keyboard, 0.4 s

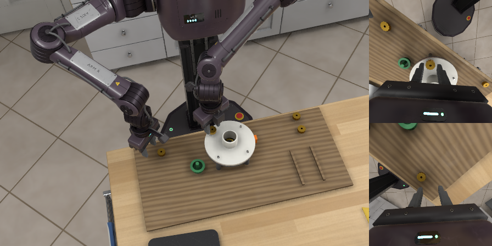R -227 1292 708, 1 100 0, -50 0 -86, 40. L -12 1241 750, 0 100 0, 76 0 65, 33. Base. Camera 1366, -7 85 52, 100 8 0

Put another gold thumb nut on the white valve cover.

R> d33 f21 w5 L> d31 r26 s8 i10 q13 j11 z39
